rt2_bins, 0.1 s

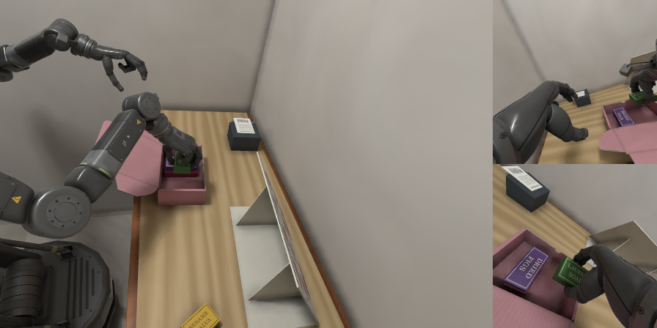R 547 -26 141, 0 0 -100, 97 -23 0, 45, tips 16 18 124, 24 78 125, 7 78 125, -10 43 56, -22 42 51. L 438 238 279, 44 -38 -81, -88 -1 -47, 67, tips 15 -6 124, 24 -87 125, 6 -88 126, -10 -40 66, -22 -39 59. Base. Camera 391 -644 716, 41 64 -65, 91 -38 19

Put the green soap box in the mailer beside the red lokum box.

0 128 129 113 128 128 128 175 128 128 128 128 128 128 128 128 128 128 128 128 128 128 128 128 128 128 128 128 128 76 128 128 128 128 128 128 128 128 128 128 128 128 128 128 128 128 128 128
